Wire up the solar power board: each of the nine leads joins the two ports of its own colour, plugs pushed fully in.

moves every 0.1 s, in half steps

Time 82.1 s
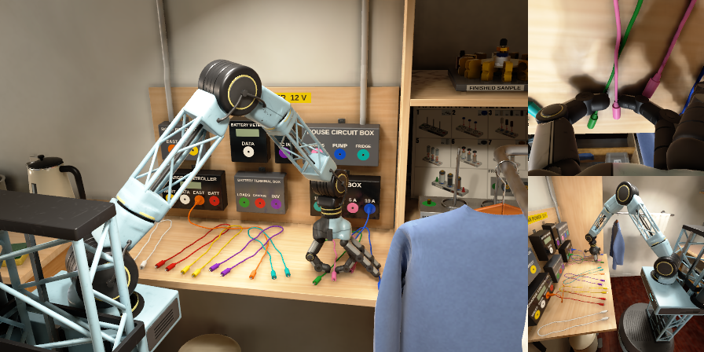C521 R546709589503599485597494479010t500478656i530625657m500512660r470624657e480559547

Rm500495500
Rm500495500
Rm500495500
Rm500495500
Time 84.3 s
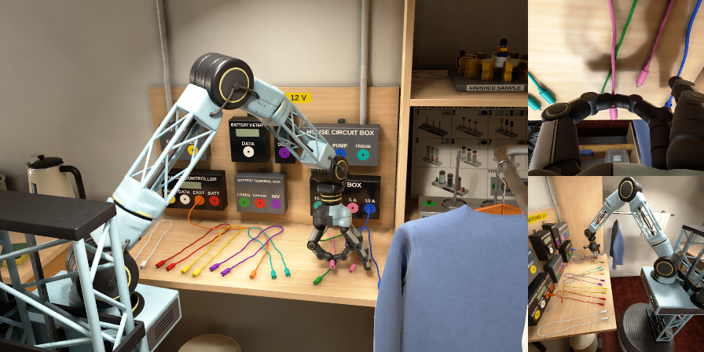C521 R546699590504599485597493479000t500484658i530595676m500504661r470596676e476554545

Ri500499500
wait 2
R502490500500494500500
R502478504500484502500
R503462506502470502500
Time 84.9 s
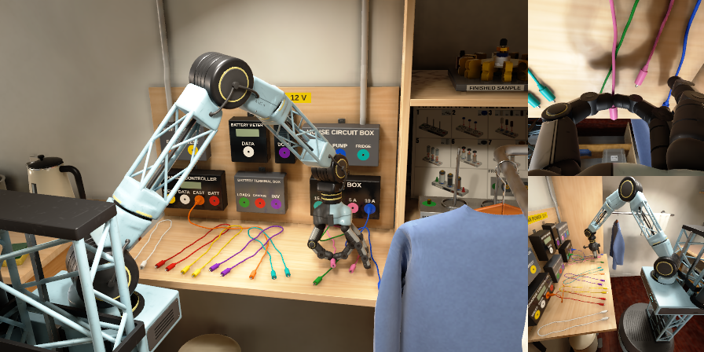C521 R546697590504599485598494483000t500484658i530594676m500504661r470594676e476554544

R505456508502458504500
R507454511500448504500
R509460511498442504500e501490470
R509468513500438502500
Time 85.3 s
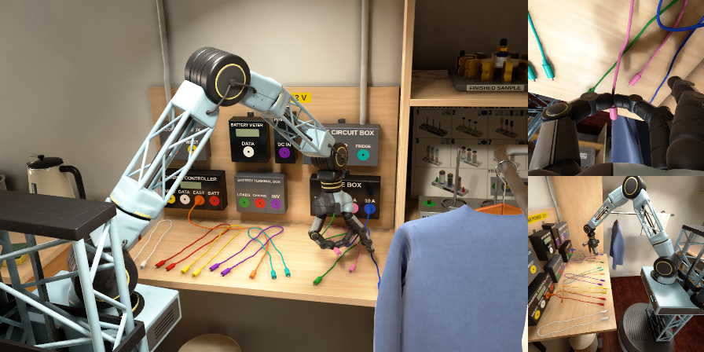C521 R548688592506599487598496517000t500484658i530594676m500504661r470594676e475551539

R509474511500438502500
R509480513500438502500
R508484515498438502500
R509484513498438502500
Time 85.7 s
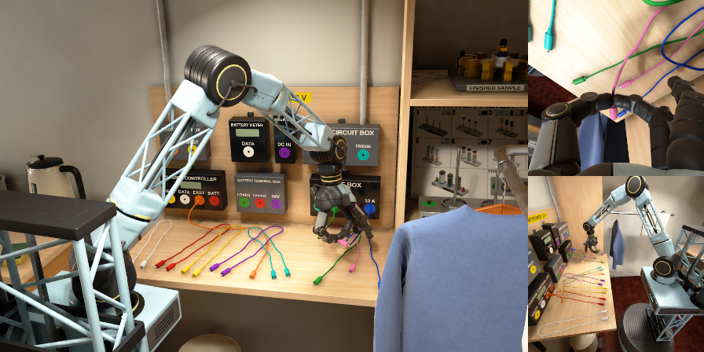C521 R549684594510599490585497553000t500484658i530594676m500504661r470594676e475550534

R509486513500438502500
R509490513500438502500e517504472
R509492513498438502500
R510492515498438502500
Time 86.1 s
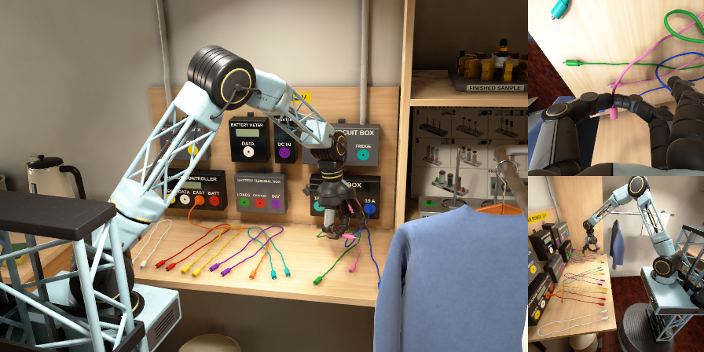C521 R551682597512599494554499584000t500484658i530594676m500504661r470594676e478550530

R510492517500438500500
R508492515500438500500
R507494513498438500500
R510498517498438500500
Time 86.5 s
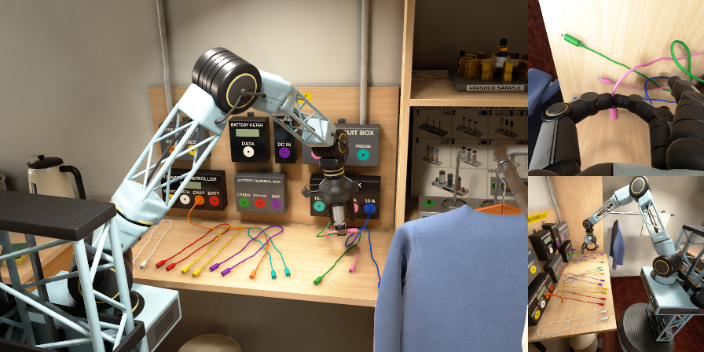C521 R553680601514599498508501600000t500484658i530594676m500504661r470594676e481551526

R510498517498438500500e528516475
R510498517500438500500
R510498519500438500500
R510502521498438500500
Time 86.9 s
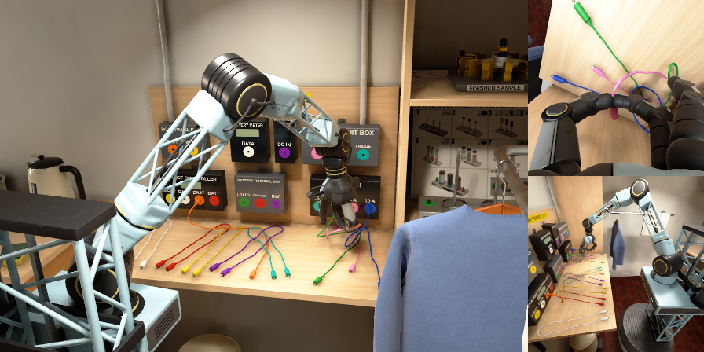C521 R555680604513599503465502594000t500484658i530594676m500504661r470594676e487555521

R510502523498438498500
R511502525500438498500
R513502527500438498500
R513508531500438498500e541538486
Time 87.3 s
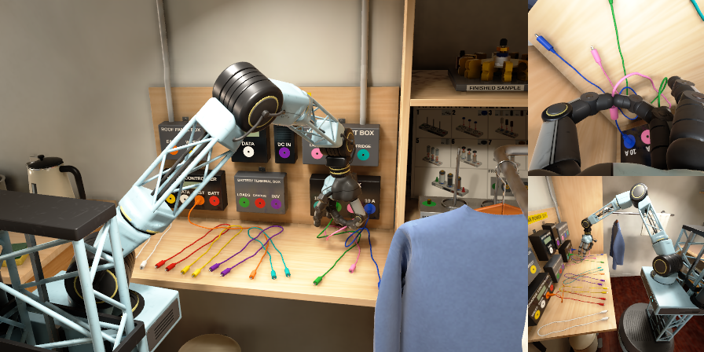C521 R558680609512599507429503570000t500484658i530594676m500504661r470594676e493560518

R516512537500438498500e543544492
R519516544500438496500e546552501
R518520556500440496500
R519526568500450496500
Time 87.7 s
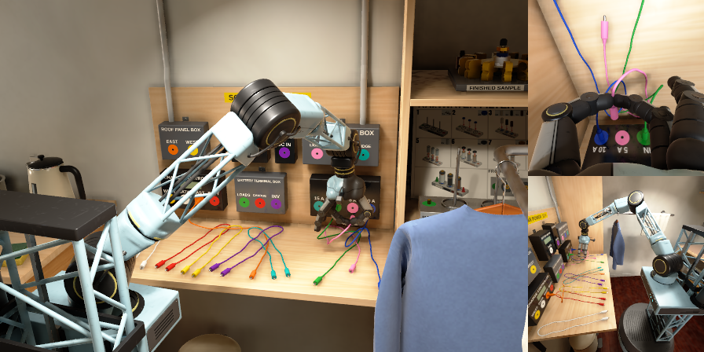C521 R561683618510599511406506534000t500484658i530594676m500504661r470594676e502570518

R519526572500466498500
R514520559500482498500
R508512537
R506504516
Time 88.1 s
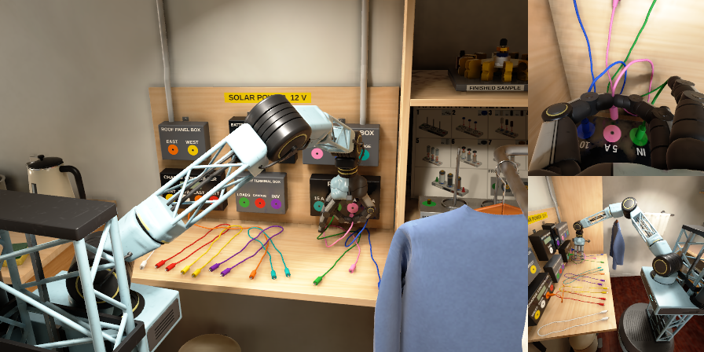C521 R564688630509599512402507517000t500484658i530594676m500504661r470594676e507579526

R501502508
R501500506
hold
hold
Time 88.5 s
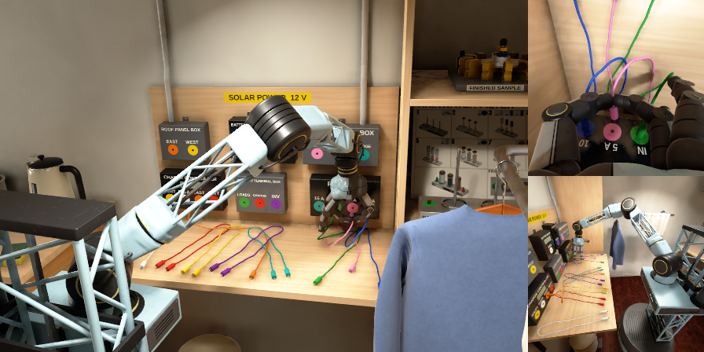C521 R565688631509599512402507518000t500484658i530594676m500504661r470594676e507579527

hold
hold
R503494508
R504490516498500500500
R506488521
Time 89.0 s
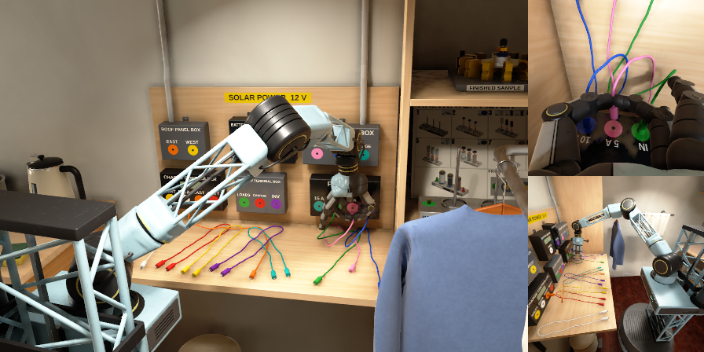C521 R565687633509599511402507518000t500484658i530594676m500504661r470594676e507580529

R504490524498502500500
R508492517498502500500
R506498518
R504500516
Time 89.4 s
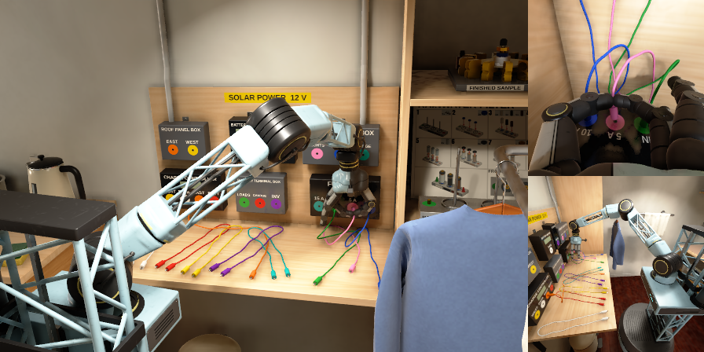C521 R566686637509599510402507519000t500484658i530594676m500504661r470594676e507582533

R499500514
R501498512
R501500510
R501500510
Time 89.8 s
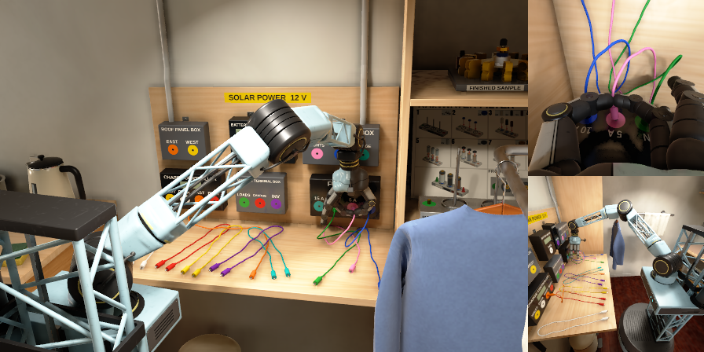C521 R567686638509599510402507519000t500484658i530594676m500504661r470594676e507583535

hold
Rt500519487m500471475
Rt500518488i500502500m500472477r500501499
Ri500502499m500472476r500502499
Rt500517489i500502499m500474479r500503499
Rt500515491i500503499m500477482r500504499
Rt500513492i500505498m500480485r500505498
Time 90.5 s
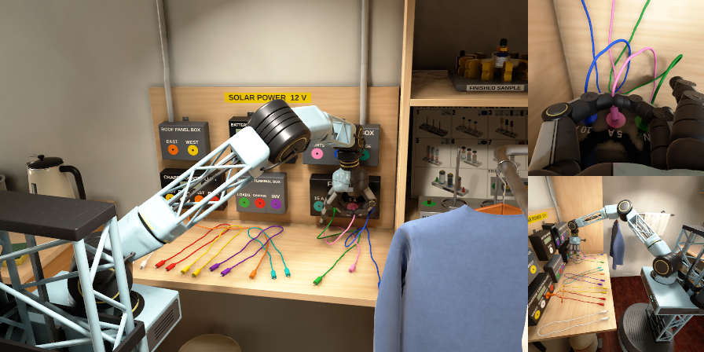C521 R567686639509599510402507519000t500484658i530598675m500504661r470598675e507583535

Rt500511494i500506497m500483488r500506497
R495500509502498500500t500509495i500507496m500486491r500507496
R491500511506498497500t500506496i500508495m500490493r500508495
R489498511508496497500t500504498i500509495m500494496r500508495
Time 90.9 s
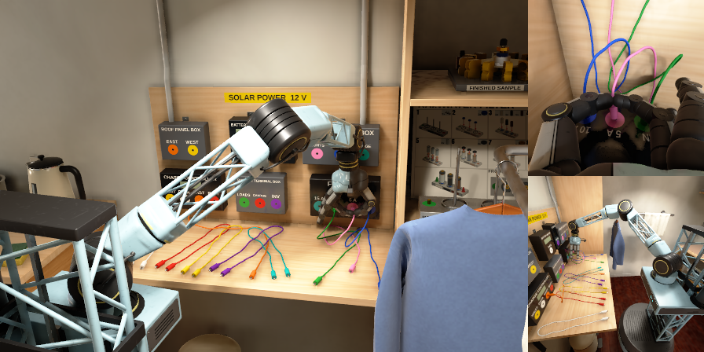C521 R567686639509599511402507519000t500484659i530605671m500504661r470605671e507583534

R487498513510496499500i500509494r500509494
R489498515510496499500i500508495r500508495
R492498519508496499500t500505497m500492495
R494496521506496499500
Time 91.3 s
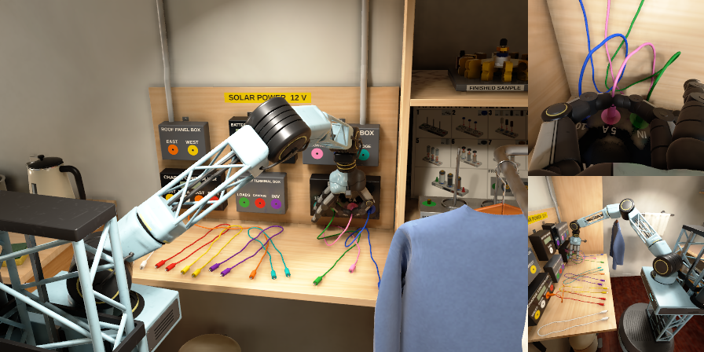C521 R565685640510598517402507517000t500483659i530615665m500504661r470615665e507581531

R498498522t500506496m500491494
R500500522t500507496i500499500m500490494r500499501
R500498520t500508496i500498501m500489493
hold
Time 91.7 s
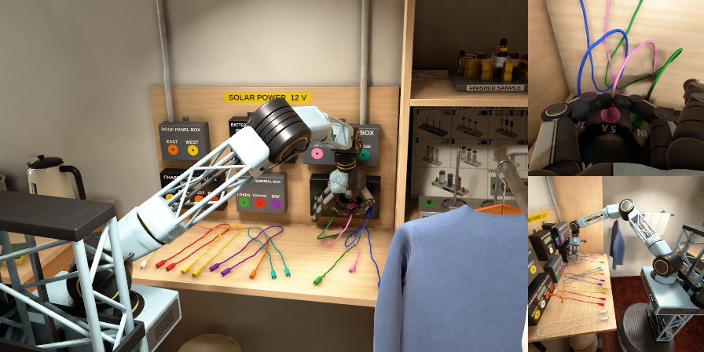C521 R565686641510598518402507517000t500483659i530614665m500504661r470615665e507582532

Rt500509495i500499501m500488492r500498501
hold
R498496520i500498501m500486491
Rt500510494i500498501m500485490r500499501
hold
Rt500511493i500499501m500484489r500498502
R498496518i500499501
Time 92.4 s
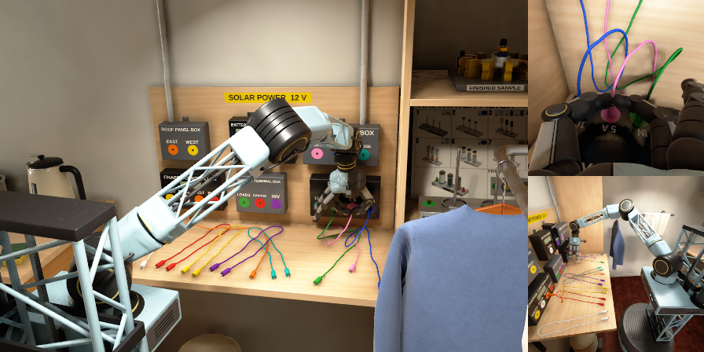C521 R565686641510598518402507517000t500483659i530611667m500504661r470612667e507582532

R497496512t500507495i500502499m500491492r500502499
R495496507t500501498i500509494m500504497r500509493e503502494
R494496505t500496499i500513490m500514499r500509492
R494494501t500495500m500516500r500506495
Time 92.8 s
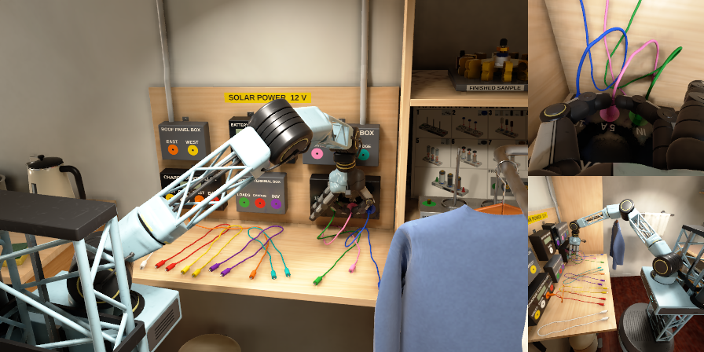C521 R565685642510598519402507516007t500480659i530621660m500511659r470617664e508582531

R495490490t500496499r500505496
R494480482t500497499i500504496m500506501r500504496
R493470471t500499499m500501500r500505496
R488464461500502500500t500500499r500505495
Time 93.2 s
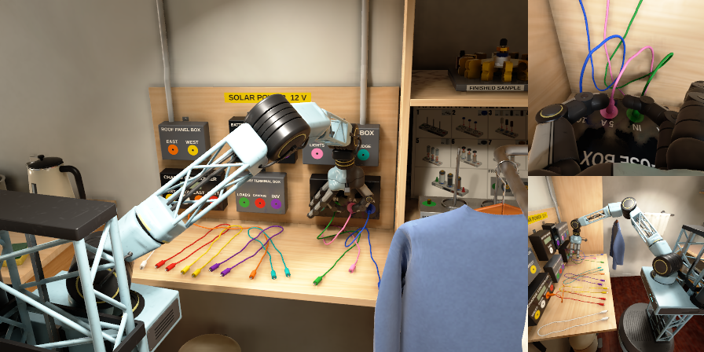C521 R563681638510598519402507516020t500477658i530622659m500520660r470621660e506579528

R476456442500514502500t500501500i500504496
R463450431502528502500
R451458435504548504500
R445474449504562504500
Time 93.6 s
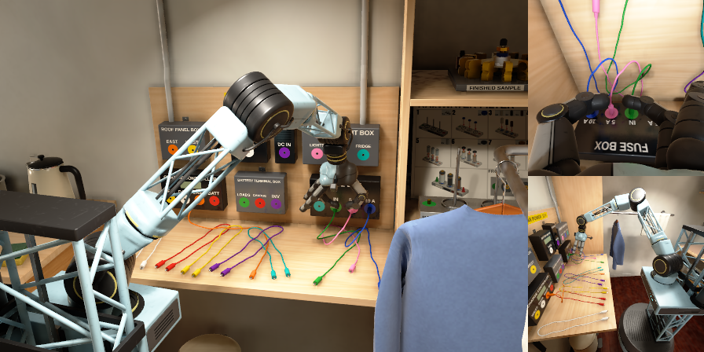C521 R556673625514597519408505539018t500478658i530622659m500520660r470624657e497565518

R446492463502570504500e430430505
R447496471502572502500e432440519
R449502473502572502500
R451504477502572502500
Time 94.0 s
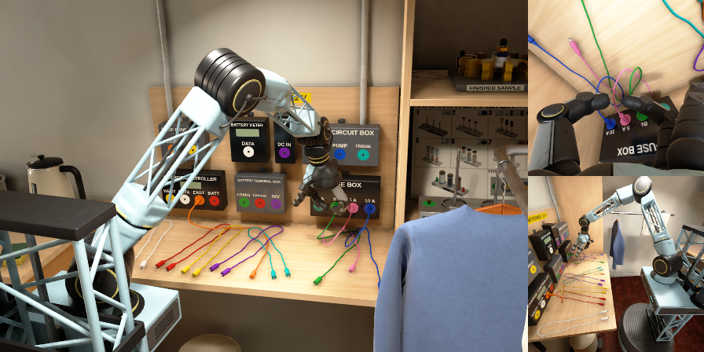C521 R545672619520597513438502579018t500478658i530622659m500520660r470624657e483552521

R452506481502572500500
R452508483502572500500
R450510483502570500500
R452512483502570498500
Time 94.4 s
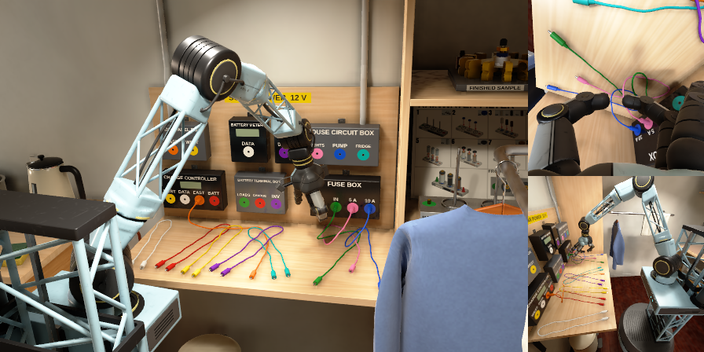C521 R536674615525597504484500599018t500478658i530622659m500520660r470625657e470544529

R454512483502572498500e457486537
R452514483502572498500e465492534
R456516482502572498500e471494533
R454520483500572498500
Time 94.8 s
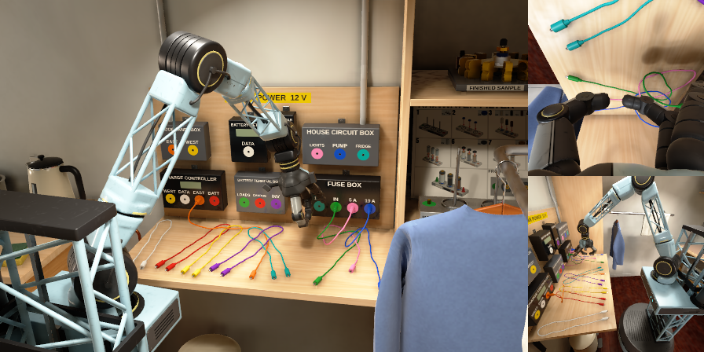C521 R527677611526596493533498594018t500478658i530622659m500520660r470625657e462542535

R454520483500572496500
R456522480500572496500
R457524476500572496500
R457528474500572496500
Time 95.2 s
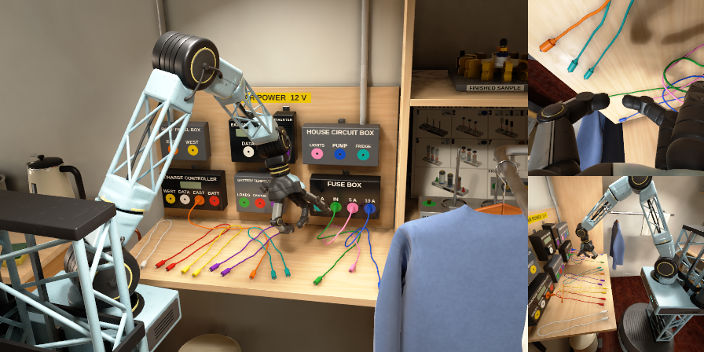C521 R518682607521596481575496566018t500478658i530622659m500520660r470625657e457542543

R459536468500572496500e497510526
R460542464499568494500e502512524
R471554455498558496500e508514521
R483558451498542496500
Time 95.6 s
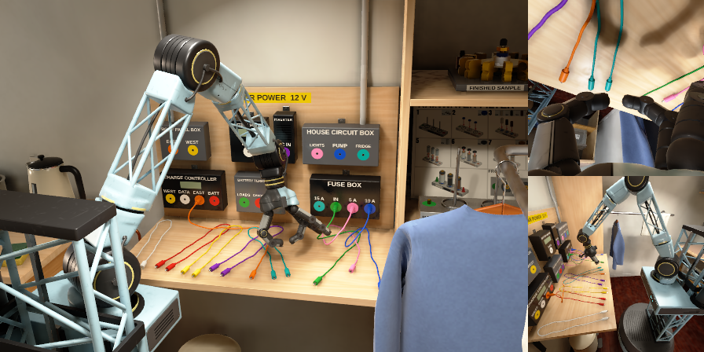C521 R511691599514595473596494527018t500478658i530622659m500520660r470625657e457544548

R494546458498522498500
R501528472
R503514486500502500500
R501508494
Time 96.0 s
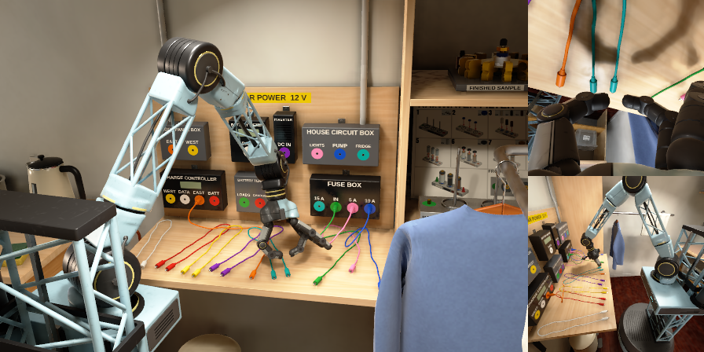C521 R510697594513595471597493521018t500478658i530622659m500520660r470625657e459545549

hold
R500500498
R502500498
hold
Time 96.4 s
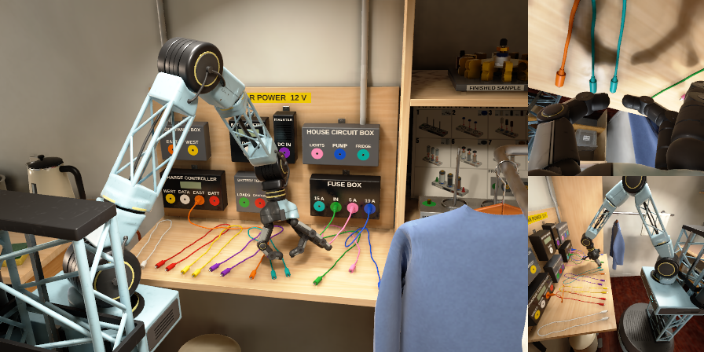C521 R511697593513595471598493521018t500478658i530622659m500520660r470625657e459545549

hold
hold
R498500502
hold
R498500502
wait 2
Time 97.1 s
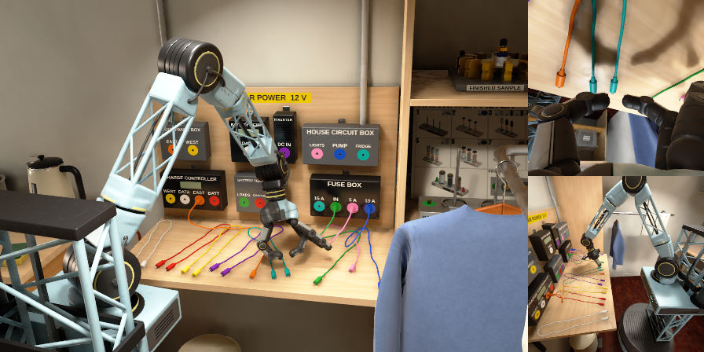C521 R510697594513595471598493521018t500478658i530622659m500520660r470625657e459545549

R498508504504500502500
R499518508510500503500
R497532512519502504500
R498540516524504504500
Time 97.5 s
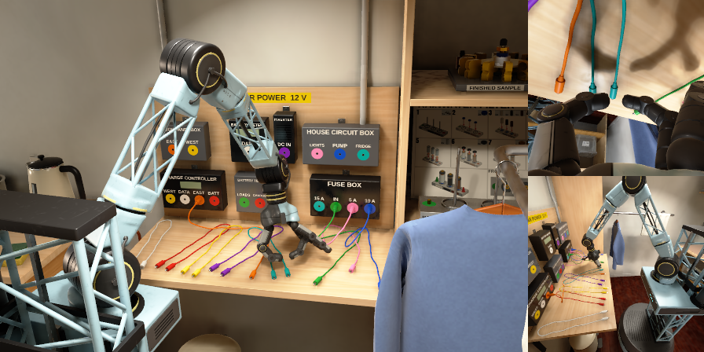C521 R510701595511597477598493520018t500478658i530622659m500520660r470625657e460546549

R497542512521504504500
R501536506514502503500
R500530502
R498524500
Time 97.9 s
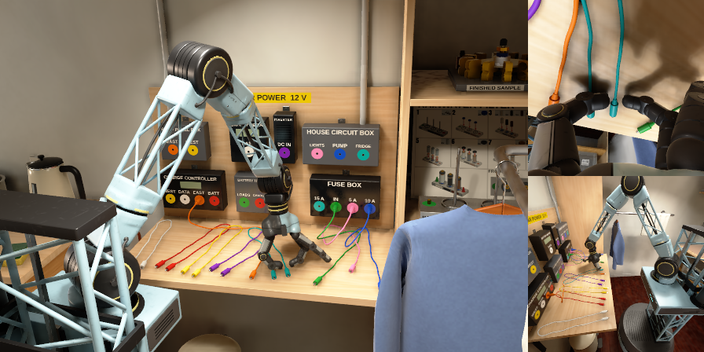C521 R510708597509599487598493518018t500478658i530622659m500520660r470625657e464548548

R498514498
R500506498
R502506498t500502501i500503497m500496500
Rt500504501m500495500
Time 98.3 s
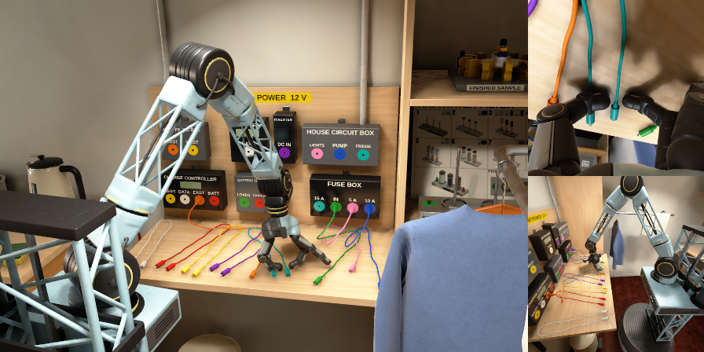C521 R510709598509599487598493518017t500479657i530622660m500519660r470625657e465549549

Rm500495500
Ri500503497m500495500
Rt500503501m500495500
Rt500503501m500495500
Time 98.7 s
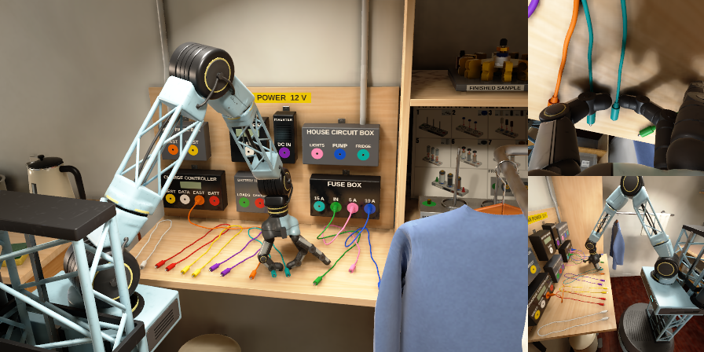C521 R509709597509599488598494518008t500482657i530621660m500513660r470625657e465549549

Rt500504501m500495500
Rm500495500
Rt500504501m500495500
Rt500504501m500495500
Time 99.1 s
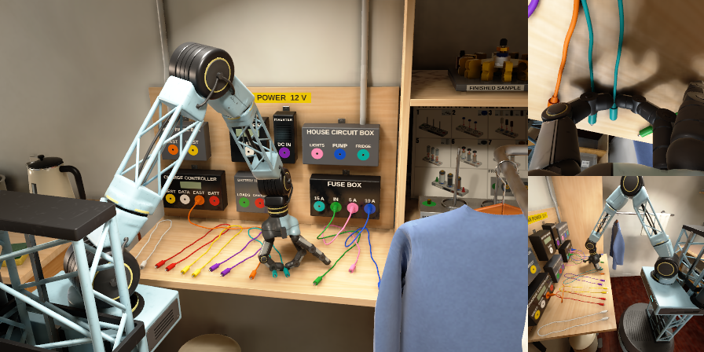C521 R510709597509599488598494518001t500484658i530621661m500508660r470625657e465549548

Rt500499500m500494499
Rt500507496i500502498m500488492r500497503
Rt500515491i500499501m500477483r500495505
Rt500521487i500495504m500470475r500493506
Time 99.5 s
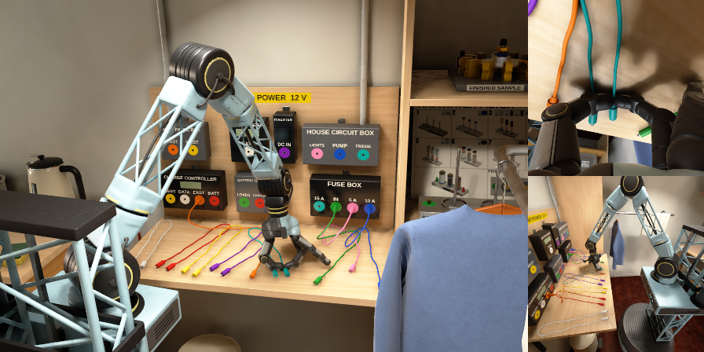C521 R510710597509599488598493518000t500485657i530619662m500505660r470623658e465549549

R500498500i500493505r500492506
R502488500i500492506r500492506
R500474500t500517489i500492506m500473479r500492506
R500462502500500500500t500515491i500492505m500476482r500492505e490482477
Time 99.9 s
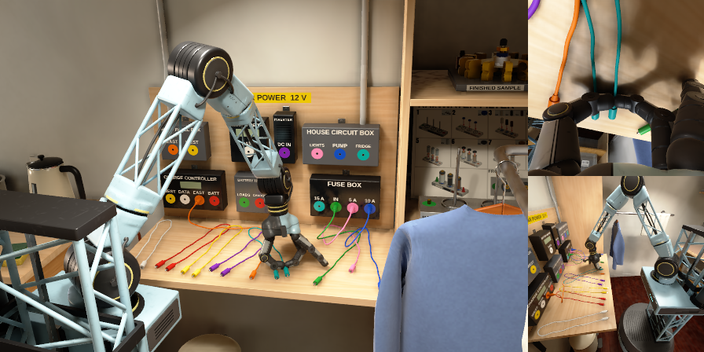C521 R510707597509599488598493518000t500486657i530612668m500506660r470614666e464547548

R500456504t500513493i500495503m500480486r500492505
R500460504t500510495i500497502m500484490r500492505
R500470504t500508496i500496502m500488493r500492505
Rt500506497i500498501m500491495
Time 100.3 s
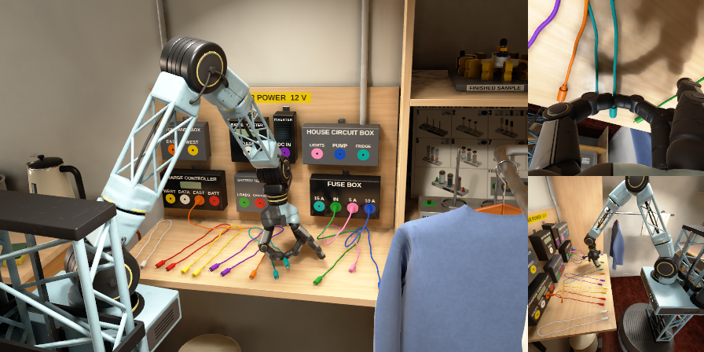C521 R510700598509599488598493518000t500485658i530607671m500506660r470605671e461544544

Rt500504498i500503498m500494497r500500499
Ri500504497r500506496
Ri500506496r500510494
Rt500505497i500505496r500509495
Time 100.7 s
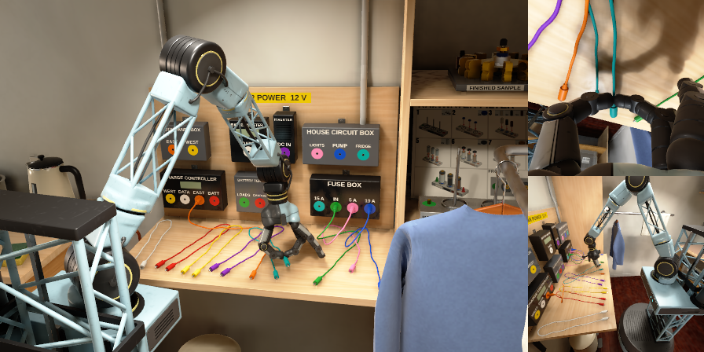C521 R510699598509599488598493518000t500485659i530608670m500506661r470606670e461544543

Rr500506496
Ri500504497r500504497
R502500500
hold
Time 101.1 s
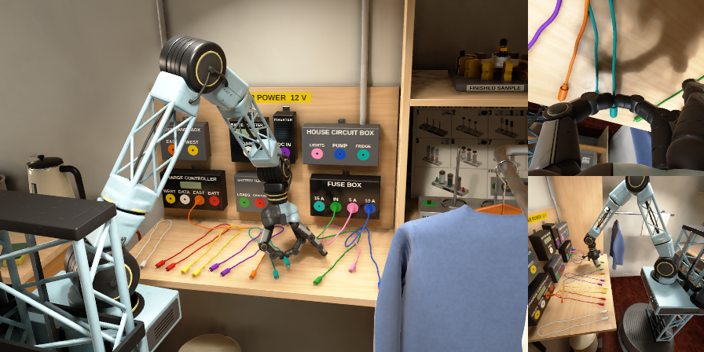C521 R510699598509599488598493518000t500485659i530613666m500506661r470613666e461544543

hold
hold
R502488500500494500500
R504476502498484502500r500501500
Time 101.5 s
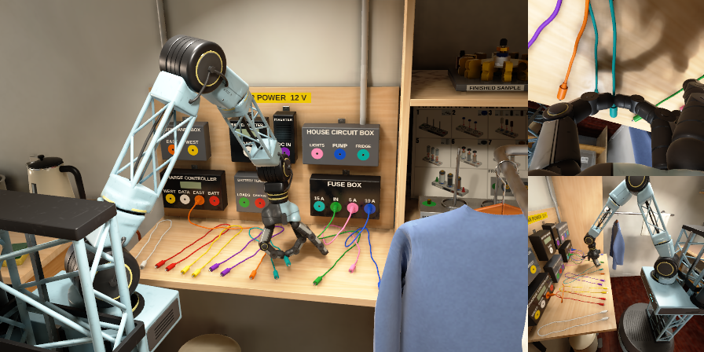C521 R510698598509599488598493521000t500485659i530613666m500506661r470613666e461544543

R509462505498470502500
R511456509498458502500i500501499
R513456513498448502500i500502499r500500499
R515462513496440502500r500502498
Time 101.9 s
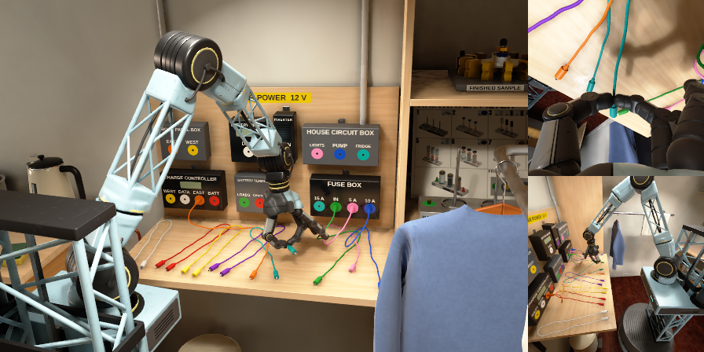C521 R513689600511599489587495549000t500485659i530615665m500506661r470614666e459541538

R518470514496436502500i500502499r500502498
R518476516496436502500i500501499e514500476
R518480514498438500500i500501499r500501499e516502476
R518484514498438500500r500501499
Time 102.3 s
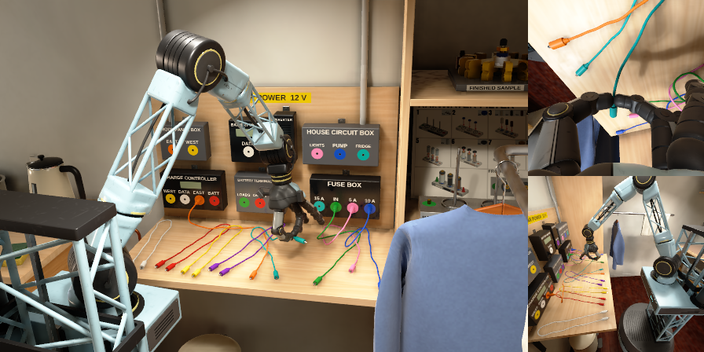C521 R516685603515599493557498582000t500485659i530616664m500506661r470616664e461541534

R516484514498438500500i500501499
R516486516498436500500
R518488516498436500500r500501500
R518490516498436498500
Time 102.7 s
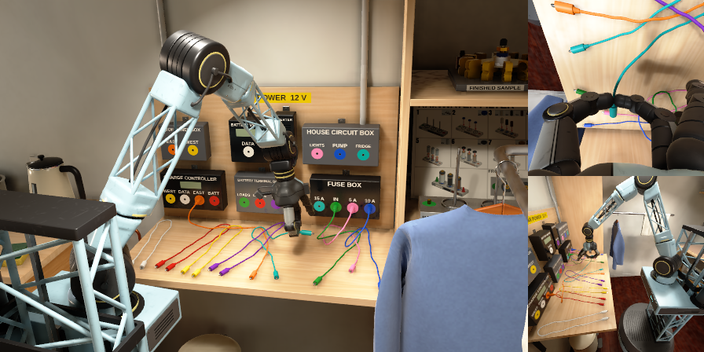C521 R520682607517599498516499599000t500485659i530617663m500506661r470618663e464541530

R518492518498438498500
R518494518498438498500e530512477
R518496518498438498500r500500499
R520496518500436498500r500501499
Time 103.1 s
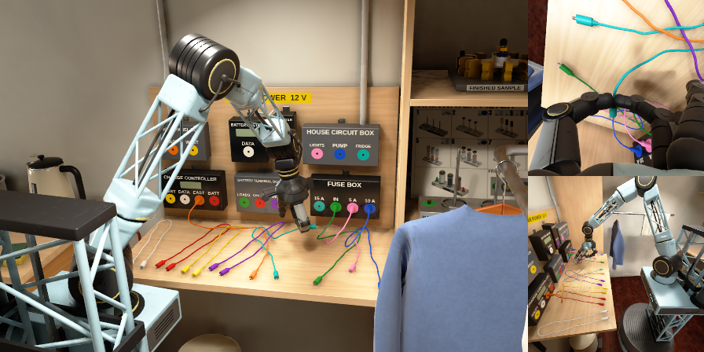C521 R523681610518598504472502596000t500485659i530617663m500506661r470617663e469543526

R518494522500436498500r500500499
R518498522500438498500
R521500524500438498500r500499501
R521502526500436498500e550530475
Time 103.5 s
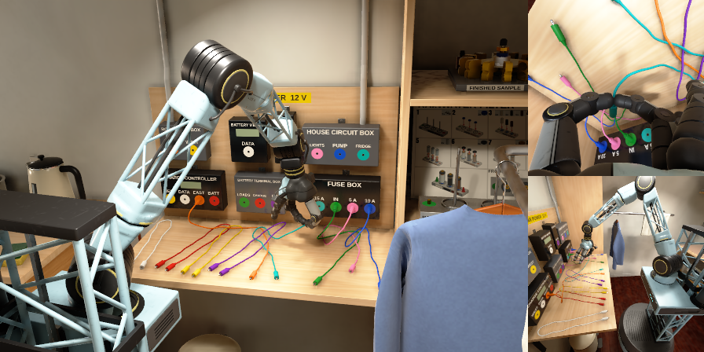C521 R527680615516598511433503575000t500485659i530617663m500506661r470618662e476547521

R521502530500436496500e556536476
R522508534500436496500e558542480
R525512544502438496500
R526518554502440496500
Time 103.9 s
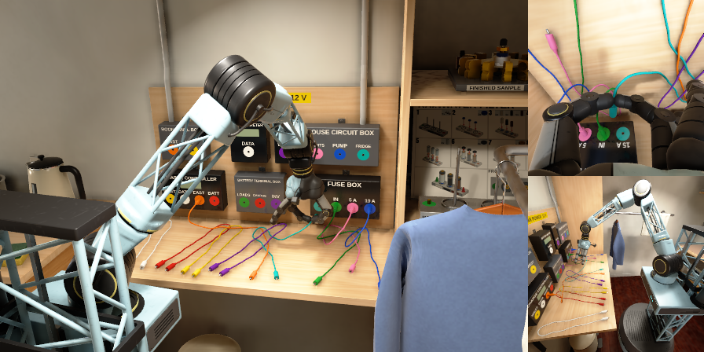C521 R532682623513598517408505539000t500485659i530617663m500506661r470617663e488555517

R527524566502450496500
R523528572502464498500
R516522561502482498500
R510512539
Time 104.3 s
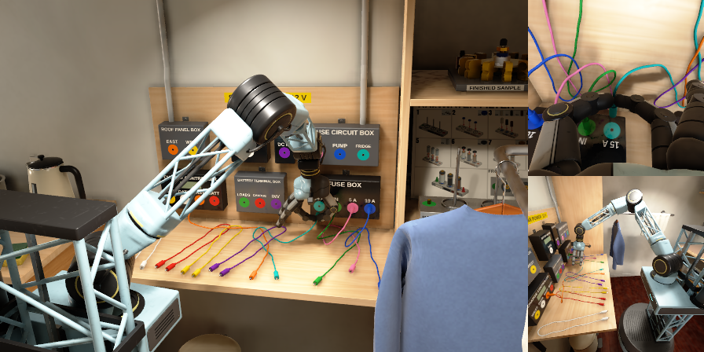C521 R536687635510598519402506518000t500485659i530617663m500506661r470617663e498567523

R504502518
R501502510
hold
Ri500499501r500499501
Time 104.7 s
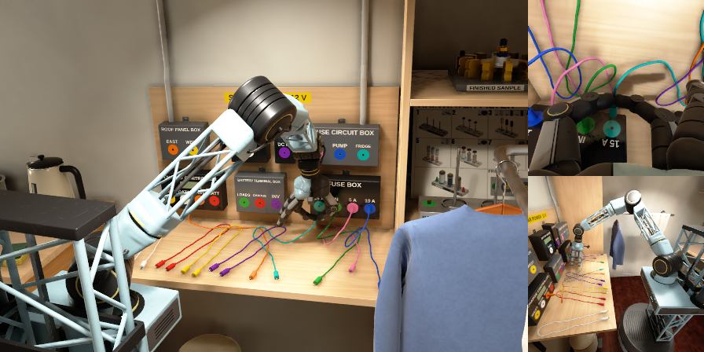C521 R537688638510598520402507518000t500485659i530617663m500506661r470617663e499568525

Ri500498502r500498501
Rr500498502
Rr500498501
R500498500
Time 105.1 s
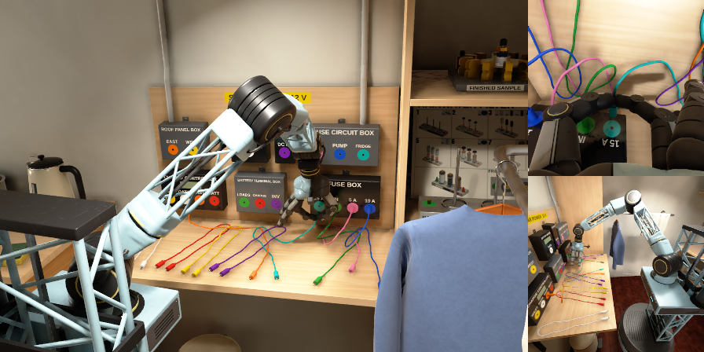C521 R537688638510597520402507518000t500485659i530615665m500506661r470615665e499568525

Rr500501499
Ri500499500r500500499
R500500500r500499500
R500498504r500499501
R501492514502500500500
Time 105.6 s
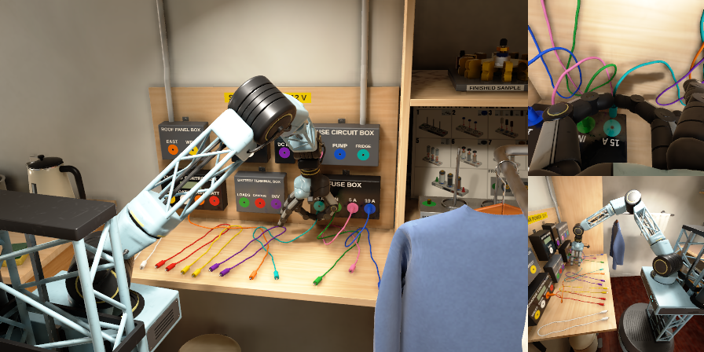C521 R537687638511597520402507518000t500485659i530614665m500506661r470615665e499568525

R502488524
R503490526
R502496524
R504498518
